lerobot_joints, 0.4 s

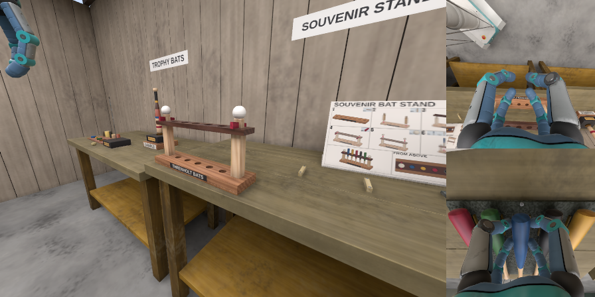R joints 72 95 -117 52 -44 68 -40, 304 -755 46, -5 8 -100, -100 5 6, 38, tips 0 -25 123, 27 0 123, 0 26 122, -25 0 122. L joints 102 63 -71 97 -71 99 148, 465 231 289, 3 -1 -100, -1 100 -1, 28, tips 0 20 123, 21 0 123, 0 -21 123, -21 0 123. Torso joints 396. Base. Head -12 15. Camera 169 -20 236, 94 -20 -26, -21 -98 0
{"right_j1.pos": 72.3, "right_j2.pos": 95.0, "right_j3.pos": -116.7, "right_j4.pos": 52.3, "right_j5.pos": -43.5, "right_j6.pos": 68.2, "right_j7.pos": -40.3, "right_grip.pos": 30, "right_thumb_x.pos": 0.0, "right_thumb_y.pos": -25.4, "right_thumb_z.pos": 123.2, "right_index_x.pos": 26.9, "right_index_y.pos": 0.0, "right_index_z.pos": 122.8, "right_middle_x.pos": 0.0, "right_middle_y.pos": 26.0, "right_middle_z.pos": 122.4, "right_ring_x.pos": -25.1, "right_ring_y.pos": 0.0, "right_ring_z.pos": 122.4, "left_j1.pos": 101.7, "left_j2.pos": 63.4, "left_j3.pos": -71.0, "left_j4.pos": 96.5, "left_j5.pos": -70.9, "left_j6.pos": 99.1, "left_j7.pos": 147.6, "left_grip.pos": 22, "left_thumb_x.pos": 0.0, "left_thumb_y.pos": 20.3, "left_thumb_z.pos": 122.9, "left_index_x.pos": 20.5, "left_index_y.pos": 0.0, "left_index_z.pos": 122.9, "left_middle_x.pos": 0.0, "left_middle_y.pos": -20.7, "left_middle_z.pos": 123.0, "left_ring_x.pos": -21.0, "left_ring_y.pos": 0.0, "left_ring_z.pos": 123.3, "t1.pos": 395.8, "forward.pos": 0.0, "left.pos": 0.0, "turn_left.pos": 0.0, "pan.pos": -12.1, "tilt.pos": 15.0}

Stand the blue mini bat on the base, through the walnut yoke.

{"right_j1.pos": 85.1, "right_j2.pos": 97.8, "right_j3.pos": -113.6, "right_j4.pos": 61.4, "right_j5.pos": -55.6, "right_j6.pos": 75.1, "right_j7.pos": -26.6, "right_grip.pos": 18, "right_thumb_x.pos": 0.0, "right_thumb_y.pos": -14.8, "right_thumb_z.pos": 119.4, "right_index_x.pos": 11.6, "right_index_y.pos": 0.0, "right_index_z.pos": 117.2, "right_middle_x.pos": 0.0, "right_middle_y.pos": 12.4, "right_middle_z.pos": 117.7, "right_ring_x.pos": -11.8, "right_ring_y.pos": 0.0, "right_ring_z.pos": 117.1, "left_j1.pos": 101.7, "left_j2.pos": 63.4, "left_j3.pos": -71.0, "left_j4.pos": 96.5, "left_j5.pos": -70.9, "left_j6.pos": 99.0, "left_j7.pos": 147.5, "left_grip.pos": 22, "left_thumb_x.pos": 0.0, "left_thumb_y.pos": 20.2, "left_thumb_z.pos": 123.4, "left_index_x.pos": 20.2, "left_index_y.pos": 0.0, "left_index_z.pos": 123.1, "left_middle_x.pos": 0.0, "left_middle_y.pos": -20.6, "left_middle_z.pos": 123.1, "left_ring_x.pos": -21.4, "left_ring_y.pos": 0.0, "left_ring_z.pos": 123.4, "t1.pos": 395.9, "forward.pos": -0.1, "left.pos": 0.0, "turn_left.pos": 0.0, "pan.pos": -12.1, "tilt.pos": 15.0}
